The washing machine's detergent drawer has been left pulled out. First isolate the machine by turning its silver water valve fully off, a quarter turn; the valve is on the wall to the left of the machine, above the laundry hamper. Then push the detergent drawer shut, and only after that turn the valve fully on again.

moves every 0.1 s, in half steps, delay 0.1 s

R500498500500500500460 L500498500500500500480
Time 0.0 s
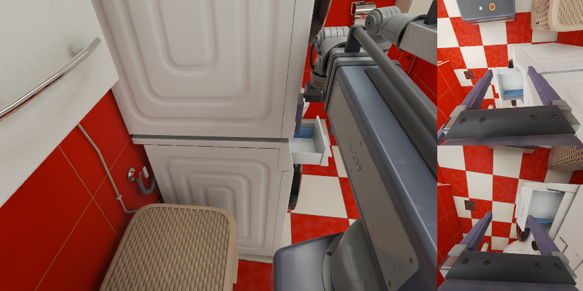C541 R596615422500600500401500513080e601552397 L557615393500600500401500513080e554552368

R502498499501500502460 L488498492
R504498500502500506460 L468498478501498502500
R508498499504500511460 L439498467505492502500
R511496500507500514460 L413498466508486505500
R511494500508500516460 L397496481512478508500
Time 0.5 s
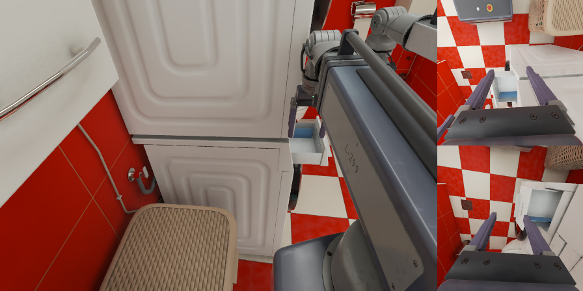C541 R597615422495600502401494513056e604552396 L548615388499600502400499509067e549552363

R511494502506500517460 L393496504515470512500
R512492504506500517460 L398494519518468513500
R514492503506500517467 L407492524518468513500
R513490501506500517500 L414490521518466513500
R513488501508500516500 L418488520518466513500
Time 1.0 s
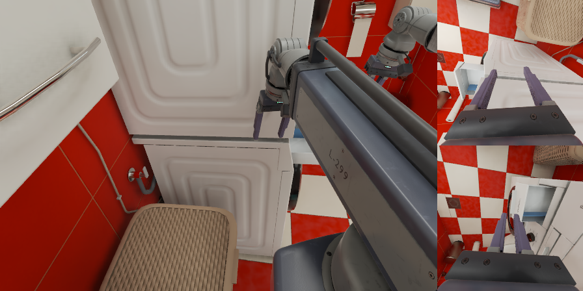C541 R600614423480598508403479512011e614552393 L522614390488598514402491482060e534552357

R513488500508500516500 L423486518518468513500
R513486501506502517500 L425484515518468513500
R513486501506500517500 L427482510518466515500
R515484501506500517500 L430482507518466513500
R515482501506500517500 L432480506518468513500
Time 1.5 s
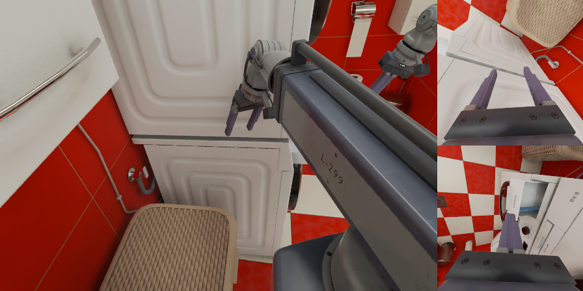C541 R604611423466593514407464510000e624552389 L502611394472593523413486452060e526552356

R515482501508500516500 L431480509518468513500
R515480501508500516500 L431478511518466513500
R517480500506500517500 L433476510518466513500
R517478500506500517500 L434476507518468513500
R517478500506500517500 L434474507518468513500
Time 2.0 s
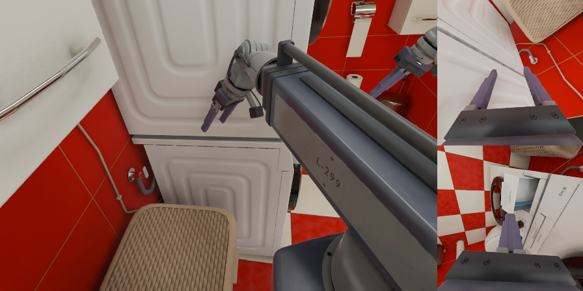C541 R608606423452586520414450508000e635552386 L484606397455585527433488427060e520552356

R518476497506500517500 L437474504518468513500
R519474499506500517500 L439474501518466513500
R521474499506500517500 L442474498518466513500
R519472499506500517500 L442472498518466513500
R518476497506502515500 L450476497515472512500
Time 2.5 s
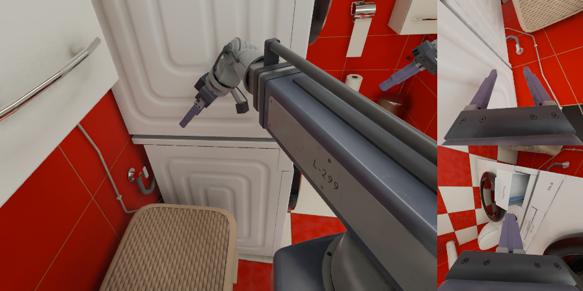C541 R613600423440576525422437504000e645552383 L468600398439576524459495409060e515552359

R515480499506500511500 L462480495512476508500
R510486498503500507500 L477486496507486506500
R504492500501500504500 L490492497503494503500
R502496499
hold
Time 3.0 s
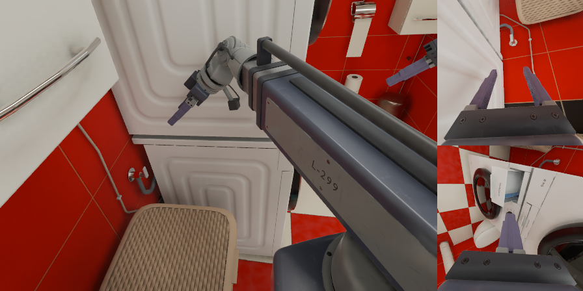C541 R615597423435571528427432503000e651552381 L461597397432571520472500404060e512552361

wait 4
L502496499
hold
hold
L500498500500500500500
R500500500 L500500500
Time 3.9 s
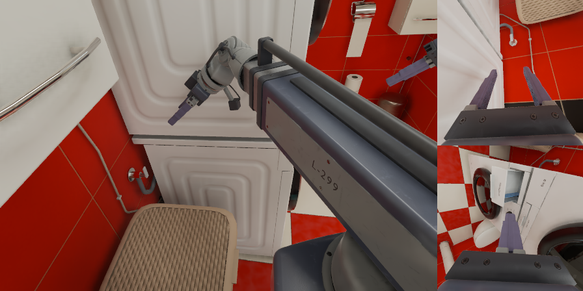C541 R615597423435571528427432503000e651552381 L461597397432571520472500404060e512552361

R500506500e500508500 L500506500e501508502
R500516500e500518500 L500516500e500518500
R502526499e502528499 L502526499e500528500
R502534499e502536499 L502534499e500536500
R500542500e500542500 L500542500e500542500
R500550500e498546501 L500550500e496546501
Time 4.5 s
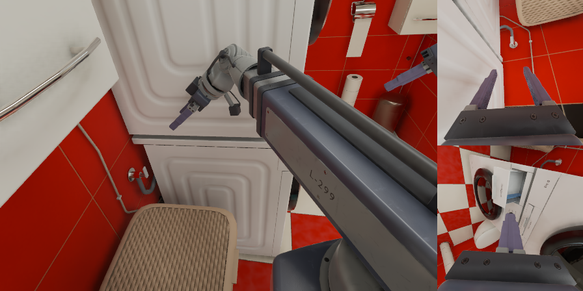C541 R615602423435571528427432503000e651557381 L461602397432571520472500404060e512557361

R500556500e494546502 L500556500e494546502
R501556497e494546502 L500556500e494546502
R499554498e496546501 L500554500e496546501
R500550500e498546501 L501550497e500546500
R500552500e499546503 L501552497e500546500
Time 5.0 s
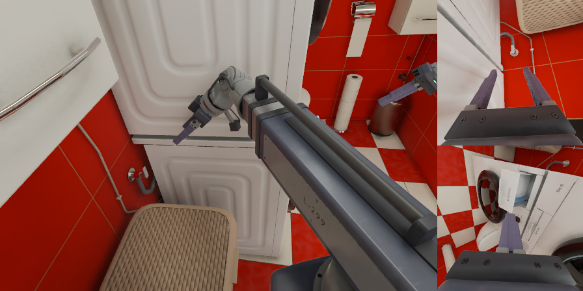C541 R615615423436572527426433503000e650570381 L461615397433572519472500404060e512570362

R502552499e500546500 L502552499e498546501
R500552500e500546500 L500552500e499546503
R500550500e500546500 L500552500e499546503
R500550500e500546500 L500550500e498546501
R502552499e500546500 L500552500e500546500
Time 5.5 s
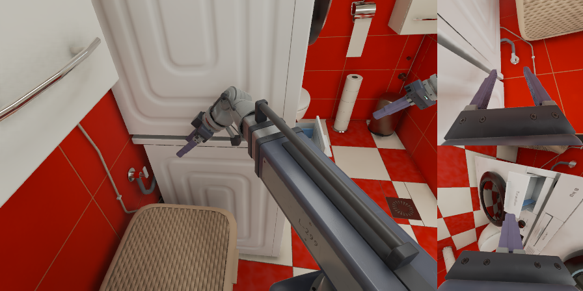C541 R615628423436572527426433503000e650582381 L461628397433572519472500404060e512582362

R502552499e500546500 L502552499e500546500
R500552500e500546500 L502552499e500546500
R499552498e498546501 L500552500e500546500
R500550500e500546500 L500550500e498546501
R500548500e500546500 L500548500e500546500
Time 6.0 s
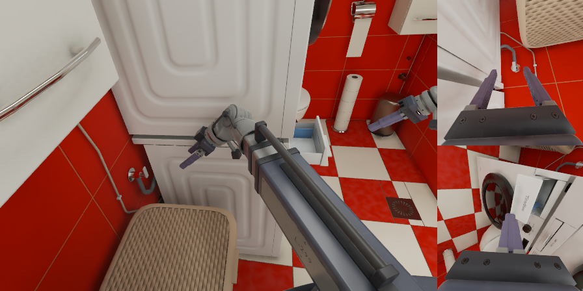C541 R615640423436572527426433503000e650595381 L461640397433572519472500404060e512595362

R502550499e500546500 L502550499e500546500
R502552499e498546501 L500552500e498546501
R500552500e498546501 L500552500e498546501
R500550500e498546501 L500550500e500546500
R499550498e500546500 L501550497e500546500
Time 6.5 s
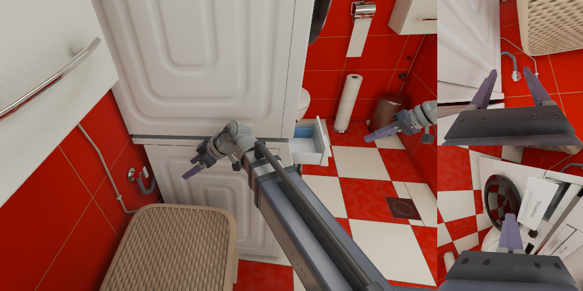C541 R615653423436572527426433503000e650607382 L461653397433572519472500404060e512607362

R501550497e500546500 L501550497e500546500
R500550500e500546500 L500550500e498546501
R500546500e503546501 L500546500e501546502
R500540500e504546499 L500540500e504546499
R502530499e504536499 L500530500e504536499
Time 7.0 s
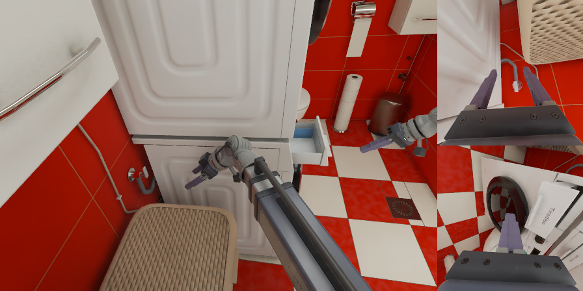C541 R615665423436572527426433503000e650620381 L461665397433571520472500404060e512620362

R502518499e502522499 L500518500e503522501
R500506500e500510500 L500506500e500510500
hold
hold
L497496499501500502485
L484486497501498508500
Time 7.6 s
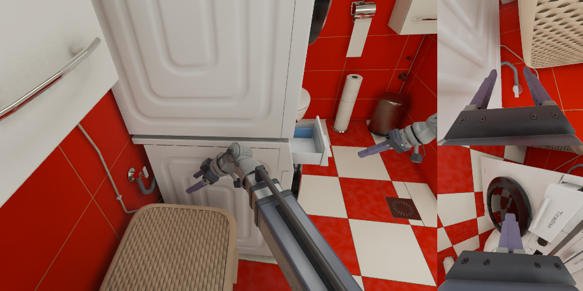C541 R615670423435571528427432503000e651625381 L461670397432571520472500404060e512625361

L466474495504496516500
L447458496505496526500
L435442497506494532500
L434434499507494536500
L437430502507494536500
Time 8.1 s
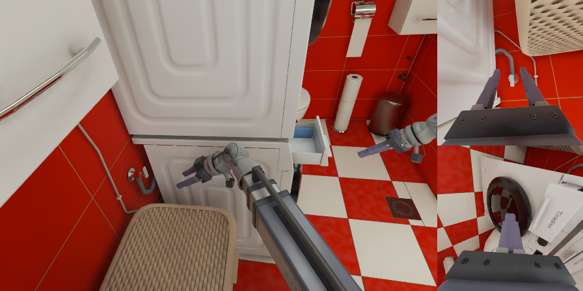C541 R615670423435571528427432503000e651625381 L451662396421558519475499403045e510625361

L443428506507494536500
L446424509508492538500
L452422514508492538500
L458420518508494538500
L464418524508494538500
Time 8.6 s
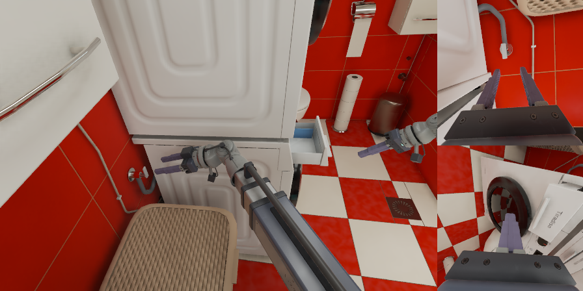C541 R615670423435571528427432503000e651625381 L436644399406530517482498402045e505625365

L471420526507494536500
L479434525507494530500
L485448518505496524500
L493468511
hold
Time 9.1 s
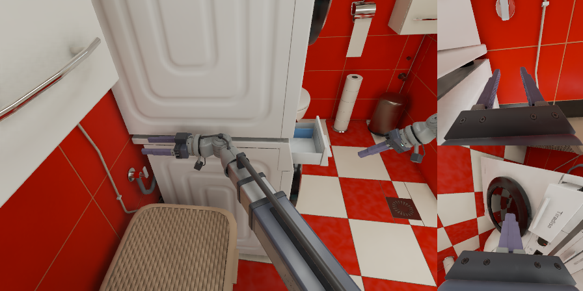C541 R615670423435571528427432503000e651625381 L429627405401503513487500401045e501625373

L502494499501500502500
hold
hold
R502502499 L500502500
R502510499e500512500 L500510500e500512500
R500524500e500526500 L500524500e500526500
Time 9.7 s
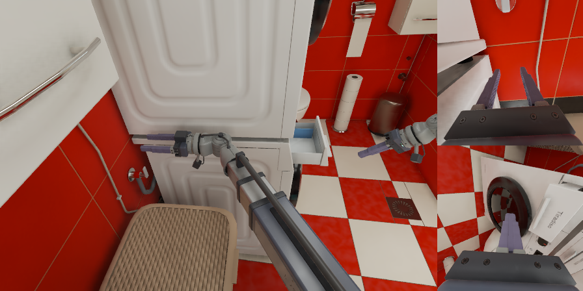C541 R615671423435571528427432503000e651626381 L429627405401500513487500401045e501626374

R500538500e500538500 L500536500e500538500
R500550500e498546501 L500550500e500546500
R500558500e494546502 L502558499e500546500
R500556500e494546502 L502556499e500546500
R500554500e498546501 L502552499e500546500
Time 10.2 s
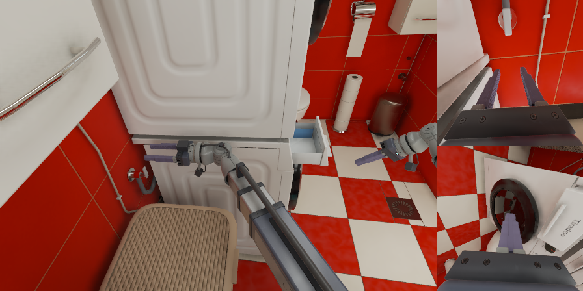C541 R615683423436572527426433503000e650638382 L429639405401502513487500401045e501638374

R501550497e500546500 L500548500e500546500
R499550498e500546500 L500548500e500546500
R500550500e500546500 L499548498e500546500
R500550500e501546502 L499548498e500546500
R502550499e500546500 L500548500e500546500
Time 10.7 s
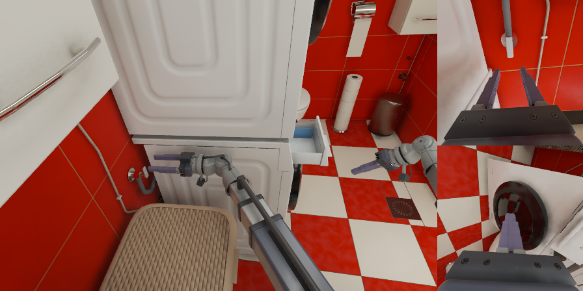C541 R615695423436572527426433503000e650650381 L429651405401501513487500401045e501650374

R502550499e500546500 L500548500e500546500
R500550500e500546500 L502548499e500546500
R500546500e502546499 L502544499e500546500
R500534500e504542499 L502534499e500542500
R502520499e504526499 L500520500e500526500
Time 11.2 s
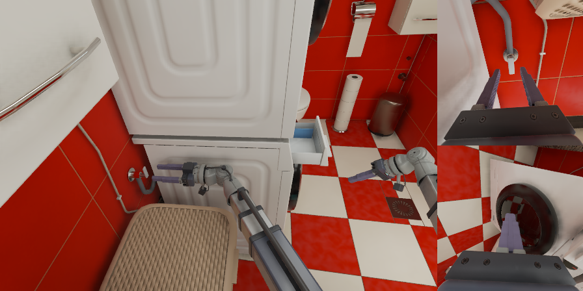C541 R615706423435571527426432503000e650660381 L429662405401501513487500401045e501660374

hold
hold
hold
hold
L481498501500500500489
L463498503
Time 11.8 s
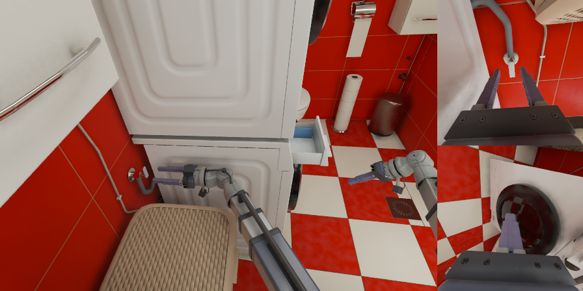C541 R615708423435571528427432503000e651663381 L429664405401500513487500401045e501663374

L452498503
L455496504
L465496502
L473496502
hold
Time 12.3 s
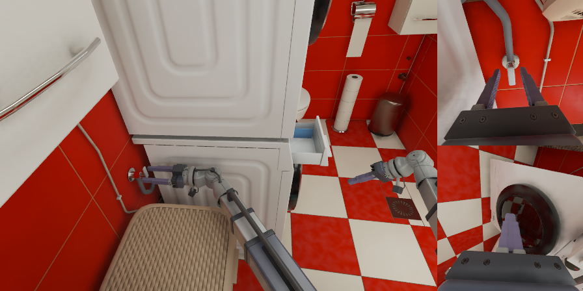C541 R615708423435571528427432503000e651663381 L418664406401500513487500401042e492663376

L496498500500500500500
hold
L500498500500500500466
hold
hold
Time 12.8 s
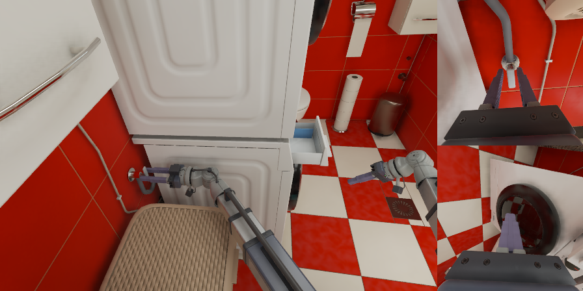C541 R615708423435571528427432503000e651663381 L417664406401500513487500401025e490663376

hold
hold
L501498502
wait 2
R488486502501500508500 L501498502484500502500
R476472505503502518500 L501498502465500504500
R465456509502504527500 L501498502447500507500
